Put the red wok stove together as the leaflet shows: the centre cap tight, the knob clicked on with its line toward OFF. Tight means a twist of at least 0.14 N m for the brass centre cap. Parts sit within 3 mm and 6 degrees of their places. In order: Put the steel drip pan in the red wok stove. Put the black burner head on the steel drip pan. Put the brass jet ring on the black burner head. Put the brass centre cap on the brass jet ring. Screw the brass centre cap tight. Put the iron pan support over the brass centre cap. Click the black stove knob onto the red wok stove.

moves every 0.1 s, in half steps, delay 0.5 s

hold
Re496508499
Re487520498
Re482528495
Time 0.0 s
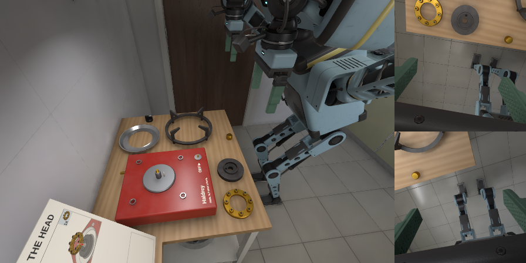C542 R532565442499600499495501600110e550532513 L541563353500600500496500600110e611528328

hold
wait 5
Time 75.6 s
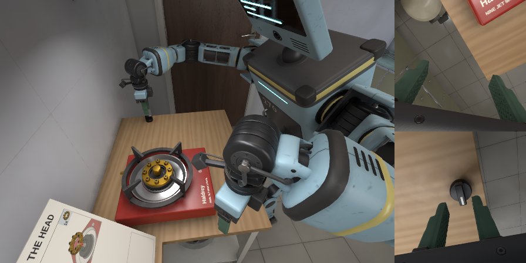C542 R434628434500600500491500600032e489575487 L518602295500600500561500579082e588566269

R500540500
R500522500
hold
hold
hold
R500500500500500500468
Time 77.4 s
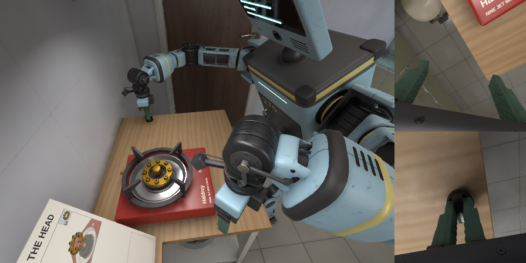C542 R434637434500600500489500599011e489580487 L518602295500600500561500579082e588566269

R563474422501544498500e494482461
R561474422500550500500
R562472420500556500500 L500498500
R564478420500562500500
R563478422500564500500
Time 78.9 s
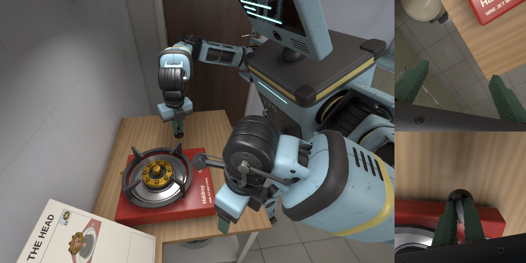C542 R480614376500600500592500540011e490562454 L518602295500600500561500579082e588566269

R520516474500508500500
R509508490
R502502499498502499500
R500500500
hold
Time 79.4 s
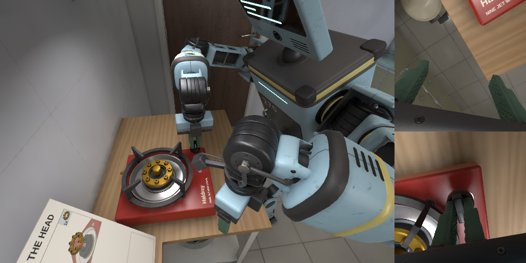C542 R495614357500600500599500514011e496560435 L518602295500600500561500579082e588566269

R498500501
R497502503502498501500
R496506505
R498510501
R498512499
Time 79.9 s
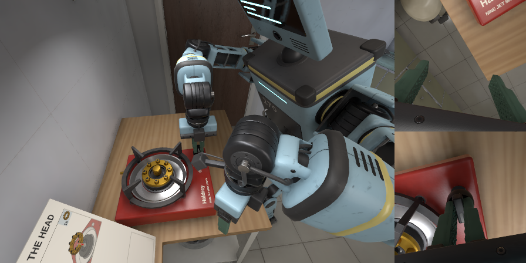C542 R497616355500600499599500511011e497561432 L518602295500600500561500579082e588566269

R500512500
R500510500
R500510500
R500512500
R500514500
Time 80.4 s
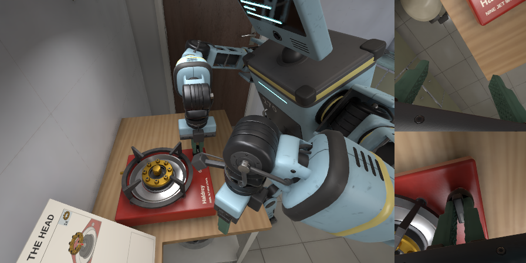C542 R497617356500600500599500512011e496562432 L518602295500600500561500579082e588566269

R500512500
R500512500
R500514500
R500518500500500500500
hold
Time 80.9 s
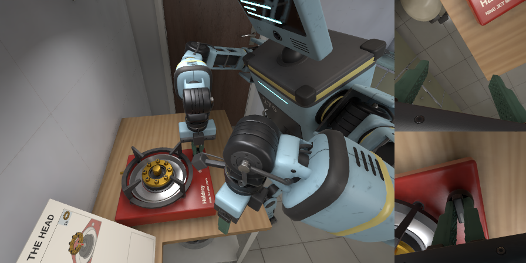C542 R497620356500600501599500512011e496564432 L518602295500600500561500579082e588566269

hold
hold
R499504498
R499496498
R499494498
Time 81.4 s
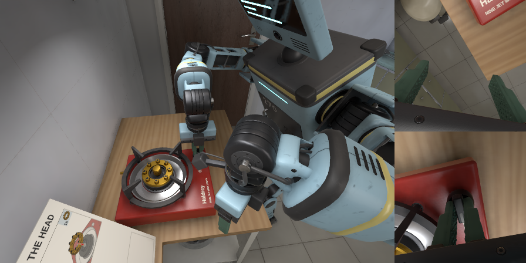C542 R497621356500600499599500512011e496564432 L519602295500600500561500579082e588566269

hold
hold
R500500500500500500500
hold
hold
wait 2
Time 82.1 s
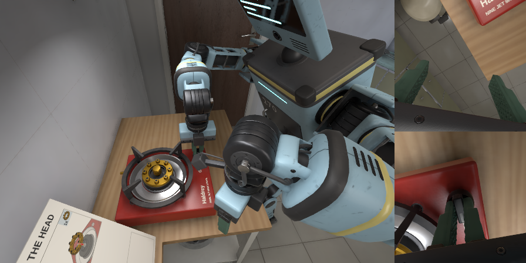C542 R497621356500600499599500512011e496564433 L518602295500600500561500579082e588566269

hold
hold
hold
R500500500500500500525
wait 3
R499494502
R501468504502500501500
R504440509
R511426526
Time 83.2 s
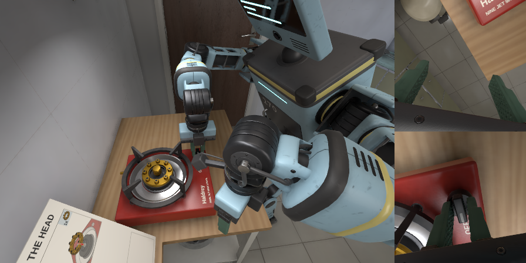C542 R497621356500600499599500512027e495564433 L518602295500600500561500579082e588566269

R518424547
R521426558
R521430558
R521440552
R517454542
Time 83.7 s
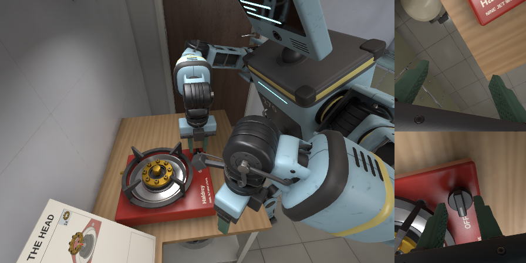C542 R497615357500600500599500512036e496561434 L518602295500600500561500579082e588566269

R508476525
R502492509
hold
hold
hold
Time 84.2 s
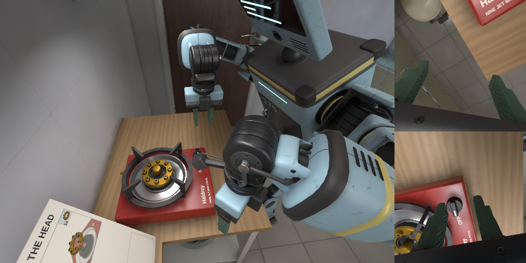C542 R502596370499600499599501512036e495551446 L518602295500600500561500579082e588566269

hold
hold
hold
hold
hold
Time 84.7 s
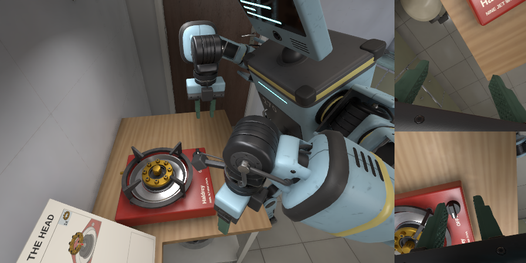C542 R504592374500600500599500512036e495549449 L518602295500600500561500579082e588566269

hold
hold
hold
hold
hold
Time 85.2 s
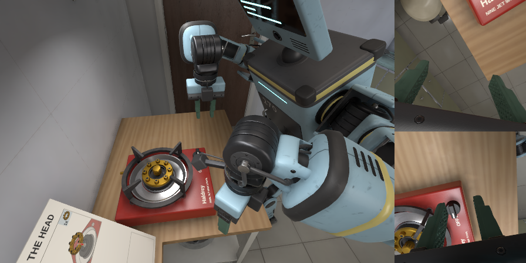C542 R504592374500600500599500512036e495549449 L518602295500600500561500579082e588566269

hold
hold
hold
hold
hold
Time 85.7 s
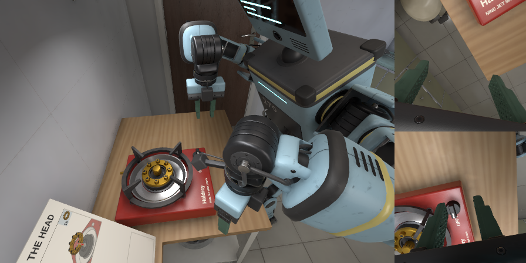C542 R504592374500600500599500512036e495549449 L518602295500600500561500579082e588566269

done
